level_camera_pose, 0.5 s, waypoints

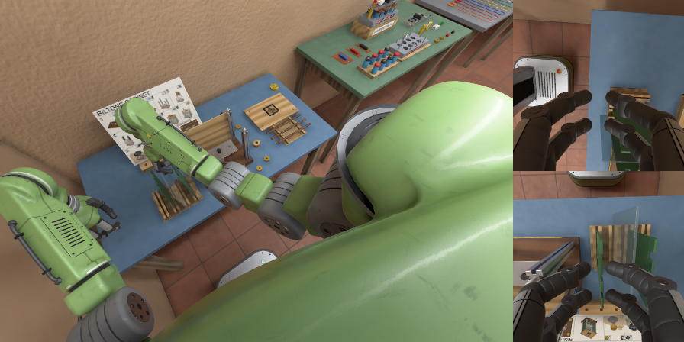R -311 642 372, 0 100 0, -82 0 -58, 16, tips 18 -16 146, 18 16 146, -18 16 146, -18 -16 146. L -446 607 148, -1 100 0, -60 -1 80, 15, tips 18 15 147, 18 -16 147, -18 -15 146, -18 15 146. Base. Camera 1664, 0 88 48, 100 0 0
R422660343500600500418500442016t500500500i500500500m500500500r500500500 L388652287499600500440499580015t500500500i500500500m500500500r500500500 B500500500

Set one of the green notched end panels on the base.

R419665345500600500418500442016r500500499 L387653288500600500441500580015m500499500r500501500
